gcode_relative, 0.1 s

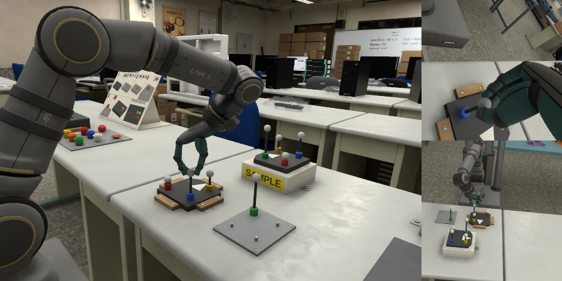R 415 22 88, 0 -1 -100, -56 83 0, 13, tips 13 26 104, 18 52 106, 3 51 105. Base. Camera 34 -434 326, 67 69 -28, 72 -69 2

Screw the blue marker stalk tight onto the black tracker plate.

G91 G1 X0.0 Y0.0 Z0.0 A0.0 B0.0 C-11.5 S0.0
M100 (index) -0.7 -0.4 1.1
